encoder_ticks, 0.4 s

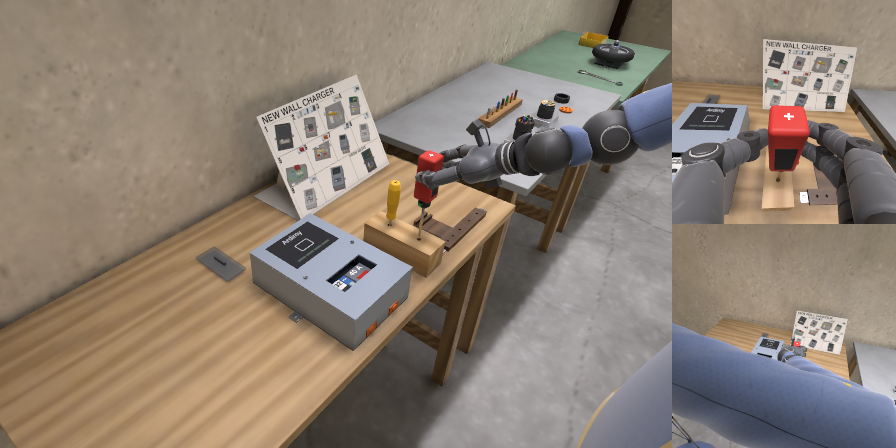R joints 81 101 -121 127 10 -31 170, 605 -618 261, 85 -9 -52, -8 -100 3, 35, tips 0 -28 175, 15 30 178, -15 30 178. Torso joints 923. Base. Camera 202 212 790, 50 -63 -60, -77 -63 2
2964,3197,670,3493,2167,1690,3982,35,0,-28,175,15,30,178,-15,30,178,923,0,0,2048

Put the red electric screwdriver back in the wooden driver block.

2952,3184,653,3479,2200,1702,3972,20,0,3,161,15,2,169,-15,3,169,924,0,0,2048
